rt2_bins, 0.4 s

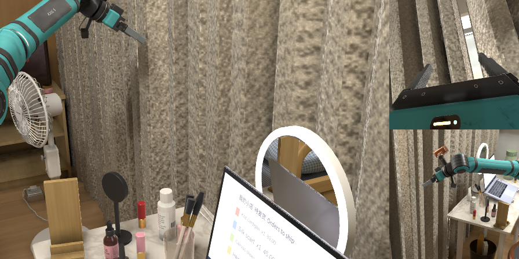R 936 -49 1211, 55 -56 -61, 71 70 0, 110. Camera -534 -775 1545, 87 31 -37, 34 -94 0

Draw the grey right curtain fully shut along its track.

0 128 129 128 128 129 128 0
